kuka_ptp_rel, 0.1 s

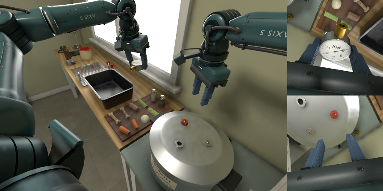R joints 115 -8 -108 62 -61 84 -71, 486 90 1152, 5 -2 -100, 70 71 2, 45. L joints 126 62 -115 94 -79 82 30, 511 359 1186, 27 -3 -96, -1 100 -3, 59. Torso joints 480. Base. Head 35 38. Camera 101 49 1420, 65 45 -61, 57 -82 0

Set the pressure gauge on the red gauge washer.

R: PTP_REL {A1 0.00, A2 0.92, A3 0.47, A4 0.75, A5 1.44, A6 -1.16, A7 6.30}
R: GRIP(47.5)
L: PTP_REL {A1 -1.45, A2 3.05, A3 1.36, A4 3.29, A5 1.91, A6 -3.69, A7 -4.68}
L: GRIP(53.0)
